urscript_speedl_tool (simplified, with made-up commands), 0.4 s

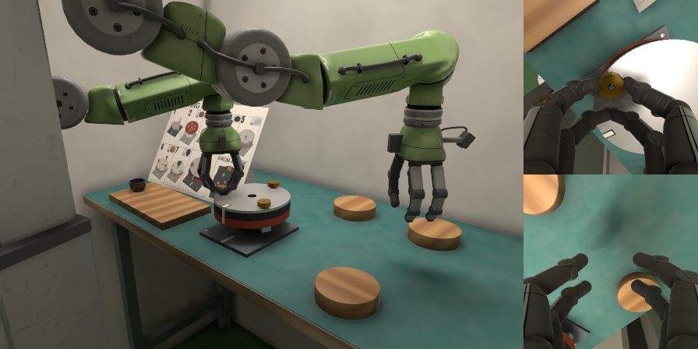R 268 266 629, 0 100 0, 3 0 -100, 49, tips 18 -33 147, 18 33 146, -18 33 147, -18 -32 147. L -98 297 831, 0 100 0, 97 0 23, 22, tips 21 19 147, 18 -19 146, -18 -5 142, -18 5 142. Base. Camera 406, -1 30 95, 100 2 0

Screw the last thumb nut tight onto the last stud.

right: speedl(in_tool([-0.001, -0.002, 0.000, 0.00, 0.00, 0.00]), a=5)
right: rq_move(154)
right: set_thumb([0.000, 0.000, 0.000])
right: set_index([0.000, 0.000, 0.000])
right: set_middle([0.000, 0.000, 0.000])
right: set_ring([0.000, 0.000, 0.000])
left: speedl(in_tool([0.001, 0.002, 0.001, 0.01, -0.01, -0.15]), a=5)
left: rq_move(244)
left: set_thumb([-0.001, -0.003, 0.000])
left: set_index([0.000, 0.000, 0.000])
left: set_middle([0.000, 0.000, 0.000])
left: set_ring([0.000, 0.000, 0.000])
set_base([0.000, 0.000, 0.000])
